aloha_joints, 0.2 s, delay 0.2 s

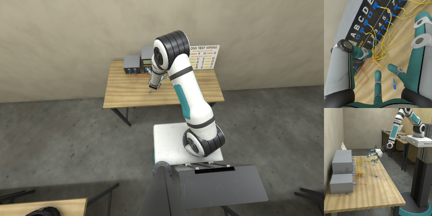R joints -25 48 113 -133 39 -4, 674 165 178, 79 -14 -60, -53 32 -78, 50, tips 0 -33 135, 107 -35 134, 19 27 135, -19 27 136, -108 -35 133. Torso joints 867. Base. Camera 3 184 950, 41 -3 -91, -8 -100 0
[-0.445, 0.845, 1.966, -2.316, 0.683, -0.071, 0.32, 0.000, -0.033, 0.135, 0.107, -0.035, 0.134, 0.019, 0.027, 0.135, -0.019, 0.027, 0.136, -0.108, -0.035, 0.133, 0.867, 0.000, 0.000, 0.000]

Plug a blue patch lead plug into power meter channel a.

[-0.541, 0.930, 1.826, -1.869, 0.733, 0.071, 0.20, 0.000, -0.025, 0.133, 0.113, -0.036, 0.129, 0.014, 0.018, 0.132, -0.014, 0.018, 0.132, -0.113, -0.037, 0.129, 0.867, 0.000, 0.000, 0.000]
